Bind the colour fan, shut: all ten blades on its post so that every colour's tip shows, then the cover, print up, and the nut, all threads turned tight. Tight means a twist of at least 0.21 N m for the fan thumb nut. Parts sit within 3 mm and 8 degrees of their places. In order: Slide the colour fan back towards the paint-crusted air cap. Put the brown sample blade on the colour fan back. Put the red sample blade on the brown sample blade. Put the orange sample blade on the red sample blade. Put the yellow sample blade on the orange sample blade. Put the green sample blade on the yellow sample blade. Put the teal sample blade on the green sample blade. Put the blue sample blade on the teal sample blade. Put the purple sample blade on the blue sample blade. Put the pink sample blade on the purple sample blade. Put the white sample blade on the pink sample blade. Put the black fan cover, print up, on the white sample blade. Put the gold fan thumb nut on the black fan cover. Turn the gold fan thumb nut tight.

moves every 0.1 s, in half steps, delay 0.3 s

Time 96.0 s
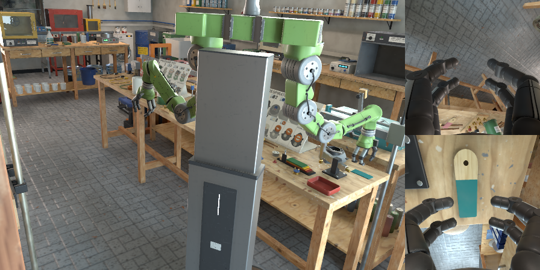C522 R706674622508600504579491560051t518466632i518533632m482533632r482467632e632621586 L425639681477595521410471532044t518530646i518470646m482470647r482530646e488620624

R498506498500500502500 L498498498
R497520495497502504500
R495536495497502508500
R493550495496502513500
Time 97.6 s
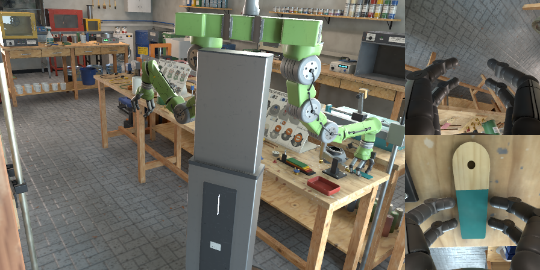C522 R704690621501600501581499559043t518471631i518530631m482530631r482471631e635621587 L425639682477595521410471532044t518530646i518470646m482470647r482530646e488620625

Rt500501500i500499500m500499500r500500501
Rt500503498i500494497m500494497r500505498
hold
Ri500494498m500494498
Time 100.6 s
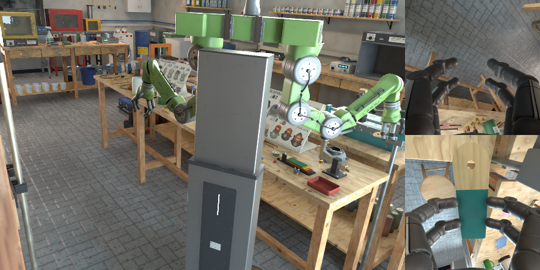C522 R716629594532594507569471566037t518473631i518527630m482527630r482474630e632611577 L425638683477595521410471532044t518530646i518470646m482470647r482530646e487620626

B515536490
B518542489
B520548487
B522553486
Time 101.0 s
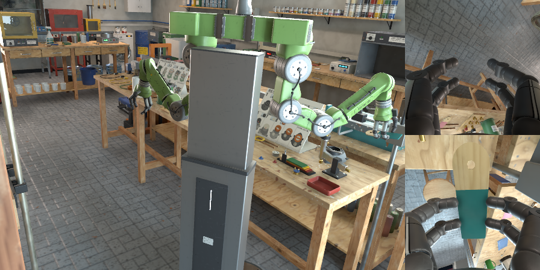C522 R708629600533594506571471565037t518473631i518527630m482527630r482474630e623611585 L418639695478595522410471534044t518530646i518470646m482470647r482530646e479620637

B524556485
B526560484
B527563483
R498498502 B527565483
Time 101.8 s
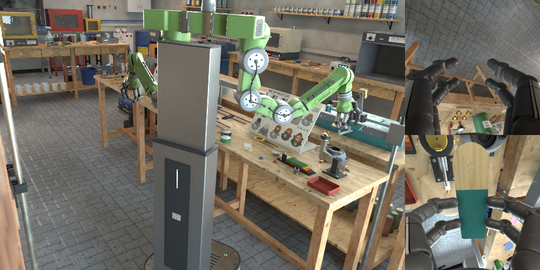C522 R674628625533594503576471558037t518473631i518527630m482527630r482474630e589611618 L395639747480595523414471542044t518530646i518470646m482470647r482530646e450620683

B528565483
B527564483
B526561484
B525558485
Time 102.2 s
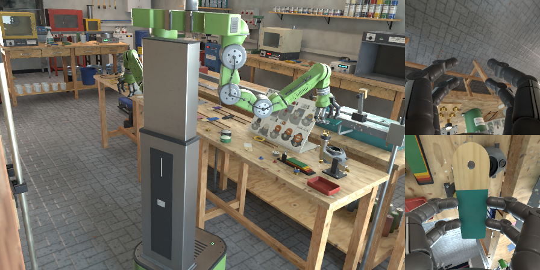C522 R656628642534594501579471554037t518473631i518527630m482527630r482474630e571611638 L383639778481595524416471547044t518530646i518470646m482470647r482530646e435620711

B523553486
B520548487
B518544488
B516538490
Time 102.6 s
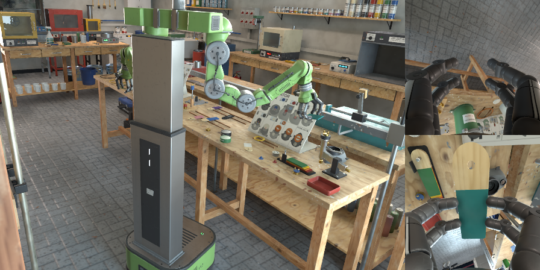C522 R641628657534594500582471550037t518473631i518527630m482527630r482474630e556611657 L375639805482595525418472550044t518530646i518470646m482470647r482530646e424620735

B513531492
B510525493
B508519495
B505512497
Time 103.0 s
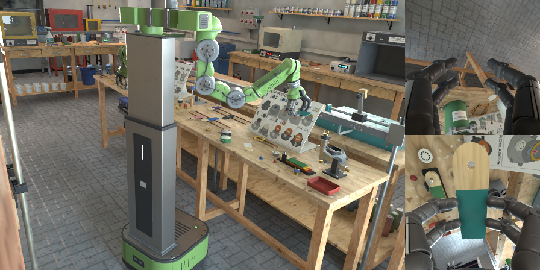C522 R631628667534594499583471548037t518473631i518527630m482527630r482474630e546611670 L370639823483595526420472553044t518530646i518470646m482470647r482530646e417620752

hold
hold
hold
R500508488500500502500
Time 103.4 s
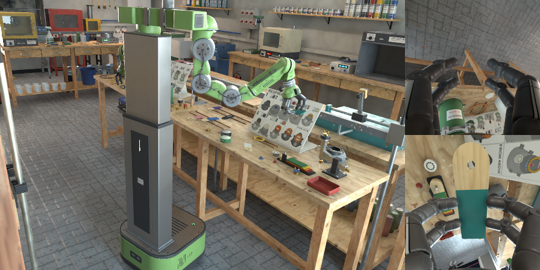C522 R628628670534594498584471547037t518473631i518527630m482527630r482474630e543611674 L368639829483595526421472554044t518530646i518470646m482470647r482530646e415620758

R500518480499498504500
R501536464497498506500
R500550445495496507500
R499566429494494509500
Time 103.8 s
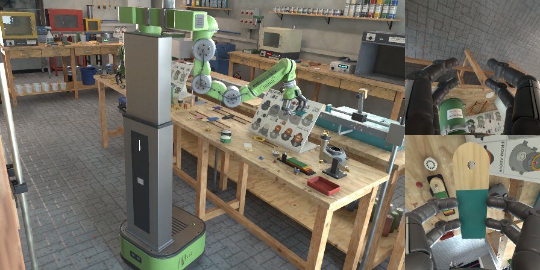C522 R629630667532595498584473547037t518473631i518527630m482527630r482474630e543612673 L369639828483595526421471554044t518530646i518470646m482470647r482530646e415620758

R499576416496494513500
R498578412498492520500
R495578416501492527500
R493578428503492531500
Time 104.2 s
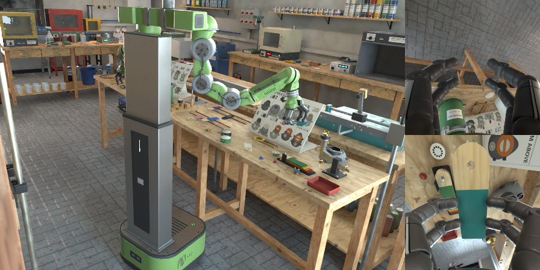C522 R629644654525597496584481551037t518473631i518527630m482527630r482474630e544614669 L369639829483595526421471554044t518530646i518470646m482470647r482530646e415620758

R494576446505494527500
R496574469503496517500
R496570487
R496554499
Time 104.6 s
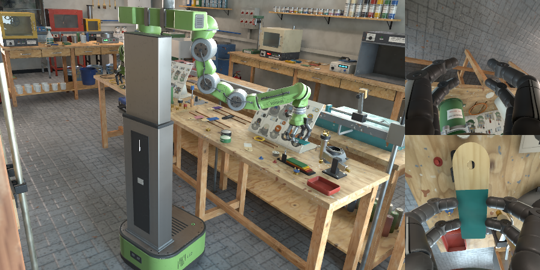C522 R627661639504600500583497556037t518473631i518527630m482527630r482474630e552611661 L369639829483595526421471554044t518530646i518470646m482470647r482530646e415620758

R498534502
R500516502
hold
hold
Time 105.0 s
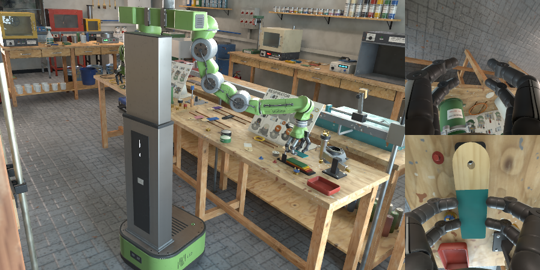C522 R627673637501600500583499556037t518473631i518527630m482527630r482474630e553614660 L369639829483595526421471554044t518530646i518470646m482470647r482530646e415620758

R498498500
hold
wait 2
R496498501
hold
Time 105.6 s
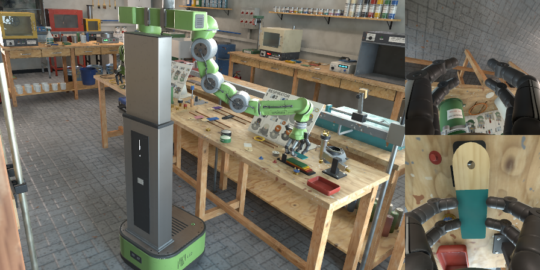C522 R627674637502600500583499556037t518473631i518527630m482527630r482474630e553614661 L369639829483595526421471554044t518530646i518470646m482470647r482530646e415620758

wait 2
R496504499
R494510499
R494522499500498500500
R496536499
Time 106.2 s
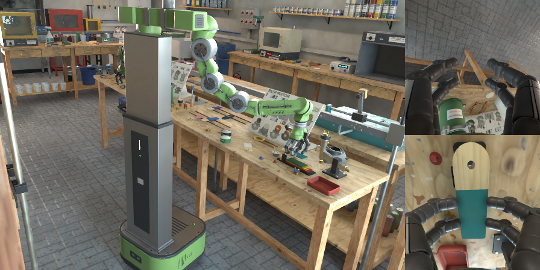C522 R627674637502600500583499556037t518473631i518527630m482527630r482474630e552615661 L369639829483595526421471554044t518530646i518470646m482470647r482530646e415620758

R496542499
R500530500t500510497i500484494m500497500r500503500
R498518500t500503499i500494498m500504503r500495503
Rt500500499i500501500m500508504r500492504
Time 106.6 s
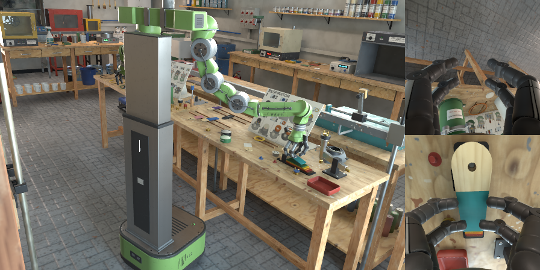C522 R626680637501600500582499557037t518474630i518527630m482511623r482490623e552616661 L369639829483595526421471554044t518530646i518470646m482470647r482530646e415620758

Rt500498500i500502500m500508503r500492503
Rt500497501i500503500m500507501r500494501
Rt500496500i500504500m500506501r500494501
Rt500494503i500507504m500513504r500486504
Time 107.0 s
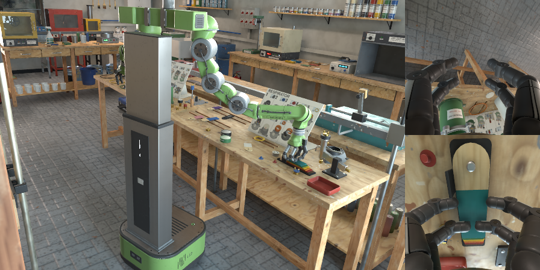C522 R626683637501600500582499557037t518474630i518527630m482514625r482487625e552617661 L369639829483595526421471554044t518530646i518470646m482470647r482530646e415620758

Rt500496501i500504502m500513505r500486505
Ri500502501m500511505
Ri500500499m500507503r500493503
hold
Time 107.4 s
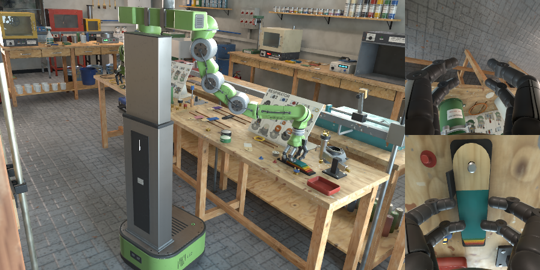C522 R626683637502600500582499557048t518468632i518532632m482524628r482477628e552617661 L369639829483595526421471554044t518530646i518470646m482470647r482530646e415620758

hold
hold
R500478500t500500501r500499501
R497458504500500498500
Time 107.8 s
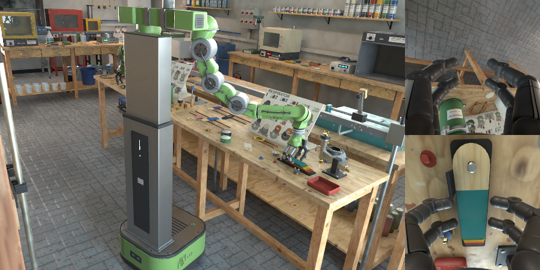C522 R626683637502600500582499557050t518467632i518533632m482533632r482467632e552617661 L369639829483595526421471554044t518530646i518470646m482470647r482530646e415620758

R486438524497496491500
R468436551495492483500
R452456583493486470500
R442484607492480464500
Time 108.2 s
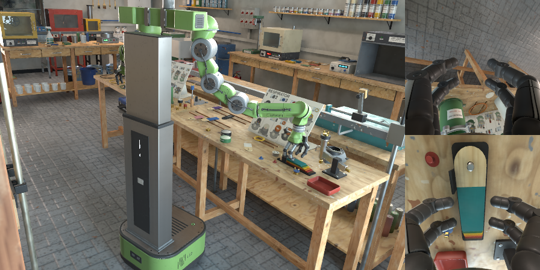C522 R625675639504600499581497558050t518467633i518533632m482533632r482466633e549617662 L369639829483595526421471554044t518530646i518470646m482470647r482530646e415620758

R440498619496478477500
R445500622501476494500
R450502619502472511500
R448504617502470521500
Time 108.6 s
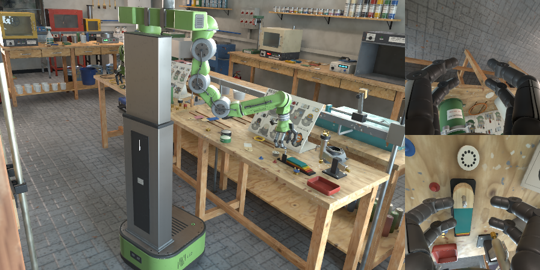C522 R615669660525597496571484568050t518467633i518533632m482533632r482466633e525627673 L368639829483595526421471553044t518530646i518470646m482470647r482530646e415620758

R446502616502470525500
R442502618500470524500
R444502620501468518500e496484520 Le500502500
R447502623500466510500
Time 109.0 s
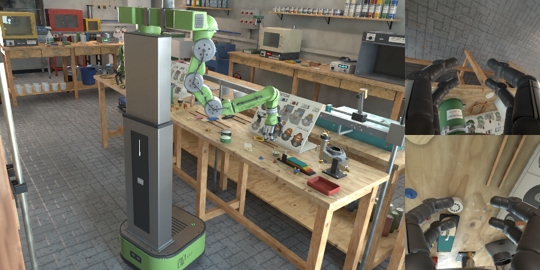C522 R604670685515599501557491581050t518467633i518533632m482533632r482466633e520627678 L369639829483595526421471554044t518530646i518470646m482470647r482530646e415620758

R448500621501466506500
R444502618501464504500
R440502615504464503500
R433502612504466501500
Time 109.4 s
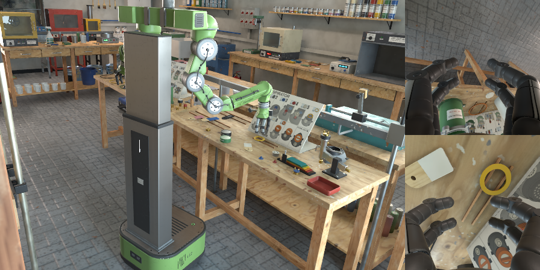C522 R592670711506600501537497593050t518467633i518533632m482533632r482466633e519625682 L369639829483595526421471554044t518530646i518470646m482470647r482530646e415620758

R424502606502466500500
R415502600502464500500
R408502595504464501500
R405500588506466499500
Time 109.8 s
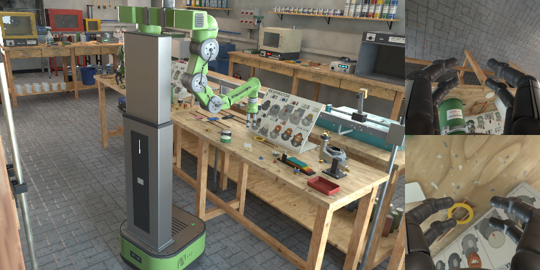C522 R578670735505600503513497599050t518467633i518533632m482533632r482466633e517625686 L369639829483595526421471554044t518530646i518470646m482470647r482530646e415620758

R405502588513466494500
R407504589523466488500
R408502593531468487500
R410502593532470490500
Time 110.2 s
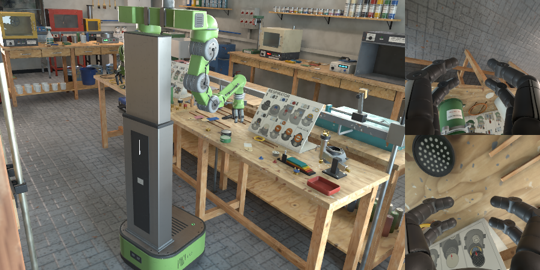C522 R558671755506600508487493599050t518467633i518533632m482533632r482466633e512626688 L368639829483595526421471554044t518530646i518470646m482470647r482530646e415620758

R410502593521470494500
R410502595511470498500
R415500596506472501500
R424502592504476501500
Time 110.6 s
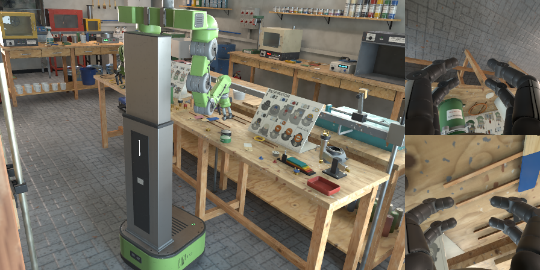C522 R539671775511596527465478591050t518467633i518533632m482533632r482466633e508629688 L368639829483595526421471554044t518530646i518470646m482470647r482530646e415620758

R447508568502482500500
R471516537502490502500
R487512514
hold
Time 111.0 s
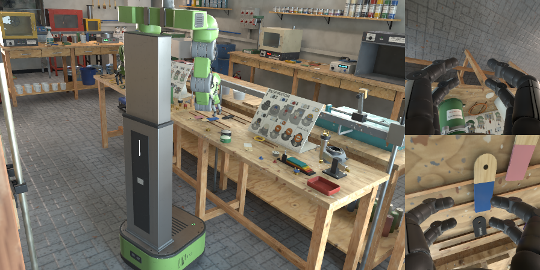C522 R524673794506595529450478583050t518467633i518533632m482533632r482466633e508628700 L368639829483595526421471554044t518530646i518470646m482470647r482530646e415620758

hold
hold
hold
hold
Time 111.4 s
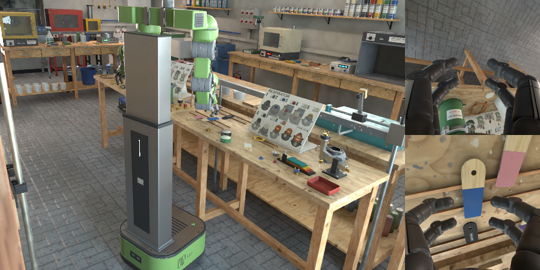C522 R522674796505595530449476582050t518467633i518533632m482533632r482466633e508628702 L368639829483595526421471554044t518530646i518470646m482470647r482530646e415620758

R502498498
R503498496
hold
R501500496
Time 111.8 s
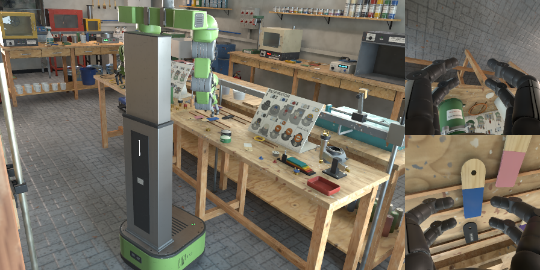C522 R522674796505595530449476582050t518467633i518533632m482533632r482466633e508628702 L368639829483595526421471554044t518530646i518470646m482470647r482530646e415620758

hold
hold
R503504505494500501500
R506510511486500501500
R509518518475500504500
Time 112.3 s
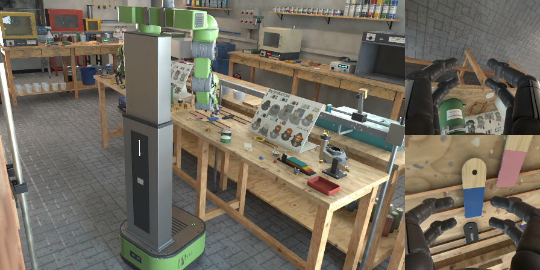C522 R523674796505595530449476582050t518467633i518533632m482533632r482466633e508628701 L368639829483595526421471554044t518530646i518470646m482470647r482530646e415620758

R511522520468500506500
R511524520466502506500
R509524518471502505500
R504526509483500503500
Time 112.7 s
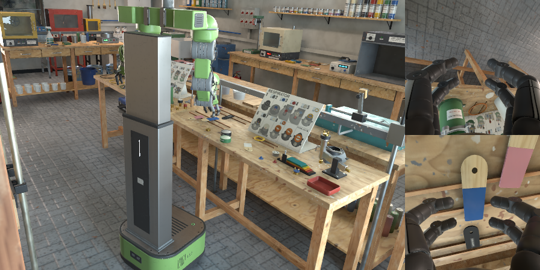C522 R524678799502599514449489585050t518467633i518533632m482533632r482466633e511622714 L368639829483595526421471554044t518530646i518470646m482470647r482530646e415620758

R504526503
R501526496
R501522496
R500514498
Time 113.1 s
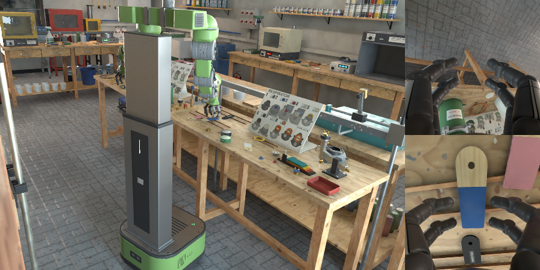C522 R525685802500600500449500586050t518467633i518533632m482533632r482466633e513617726 L368639829483595526421471554044t518530646i518470646m482470647r482530646e415620758

hold
hold
Rt500503498i500497499m500498499r500503499
Rt500505498i500495499m500495499r500506499
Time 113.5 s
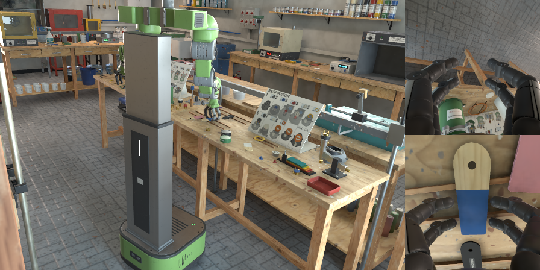C522 R525687802500600500450500586050t518467633i518533632m482533632r482466632e513617726 L368639829483595526421471554044t518530646i518470646m482470647r482530646e415620758

hold
Ri500497499
Rt500503499i500494499m500495500r500505500
R499500496t500507500m500495500r500505500
Rt500501500i500499500m500498500r500502500
